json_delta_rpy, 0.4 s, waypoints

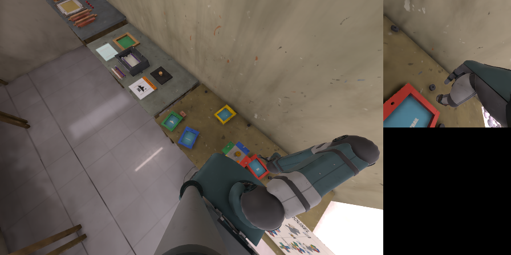R 453 -138 942, 3 -12 -99, 97 -22 5, 20, tips 15 22 124, 16 71 126, 6 44 74. Base. Camera -18 210 1901, 27 24 -93, 66 -75 0

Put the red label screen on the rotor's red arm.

{"arm": {"position": {"x": -2.8, "y": -8.6, "z": -93.4}, "rotation": {"roll": 2.1, "pitch": 2.4, "yaw": -2.7}, "thumb": {"thumb_x": -0.1, "thumb_y": 0.6, "thumb_z": 0.1}, "index": {"index_x": -0.3, "index_y": -0.7, "index_z": 0.1}, "middle": {"middle_x": -0.2, "middle_y": 0.3, "middle_z": -0.8}}}
